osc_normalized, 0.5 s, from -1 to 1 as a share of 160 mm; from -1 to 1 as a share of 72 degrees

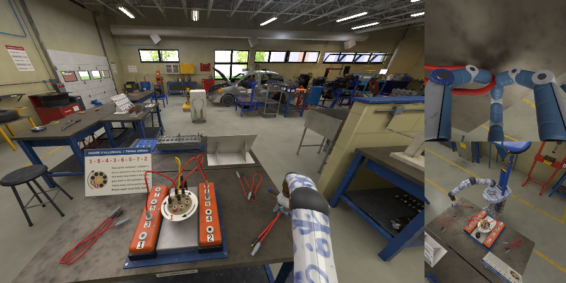R 647 -80 12, -1 0 -100, 52 -85 -1, 4, tips 0 -14 133, 7 5 132, -4 5 131. Base. Camera 29 174 752, 86 22 -46, 25 -97 0

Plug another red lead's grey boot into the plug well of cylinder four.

[0.005, 0.000, -0.015, 0.000, 0.000, 0.000, 0.94, 0.000, -0.039, 0.009, 0.043, 0.024, 0.009, -0.048, 0.028, 0.011, 0.000, 0.000, 0.000]
